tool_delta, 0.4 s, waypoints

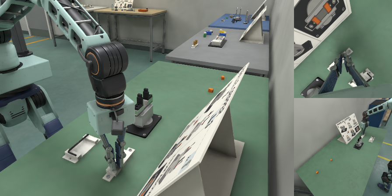R -86 418 416, -1 100 0, -84 -1 -54, 9. Base. Camera 455, 0 48 88, 100 0 0

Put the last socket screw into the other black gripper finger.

R498511453501504503497
